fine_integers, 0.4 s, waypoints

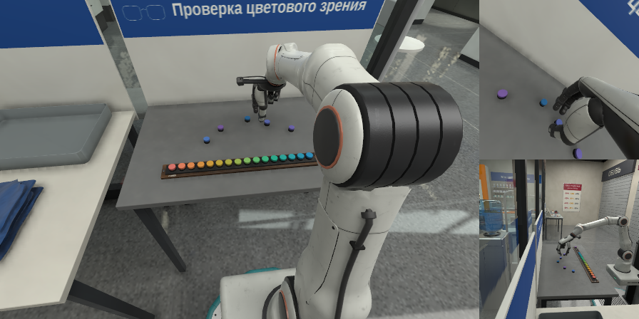R 707 -13 78, 3 -1 -100, 100 -1 3, 34, tips 21 39 177, 33 94 178, 9 94 178, -14 57 93, -30 55 84. Base. Camera 20 147 564, 67 -8 -74, -11 -99 0
70694,-1263,7811,22209,21882,203,3371,2126,3895,17669,3348,9365,17773,866,9426,17817,-1387,5737,9347,-2994,5548,8420,0,0,0

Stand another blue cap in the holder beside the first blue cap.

76242,2747,5503,22062,21924,465,3392,2130,3834,17670,3346,9370,17771,864,9432,17813,-1395,5740,9287,-3007,5563,8384,-19,3,0
